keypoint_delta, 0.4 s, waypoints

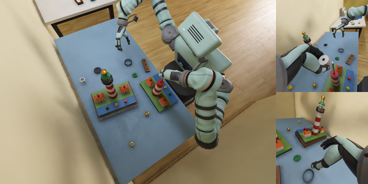R -55 617 577, 33 90 -29, -66 0 -75, 59, tips 13 3 105, 18 75 105, 4 75 105. L 162 501 306, 7 87 49, 99 -1 -13, 26, tips 13 -21 104, 19 -59 105, 3 -58 105. Base. Camera 819, 4 92 39, 100 -5 0

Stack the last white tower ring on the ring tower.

R500500500497500497503500504t501500500i499500500m500500500 L505496524478512481507511477t503473490i499519494m501509497 B500500500
